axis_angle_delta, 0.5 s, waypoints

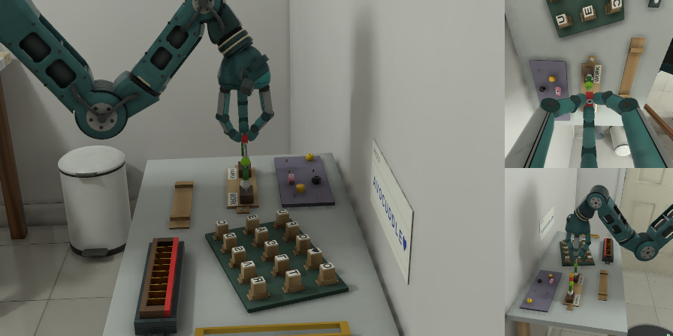R 517 82 141, -2 5 -100, -92 39 4, 10, tips 0 -12 152, 13 7 152, -12 7 152. Base. Camera 595 -1143 601, -5 92 -40, 100 4 -3

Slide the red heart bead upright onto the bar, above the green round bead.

position: 0.0 0.0 -2.3; rotation: 0.17 -0.89 -0.43 0.1; gripper: 0.0; thumb: 0.0 0.7 -0.4; index: -0.8 -0.6 -0.4; middle: 0.7 -0.4 -0.4
base: 0.0 0.0 0.0
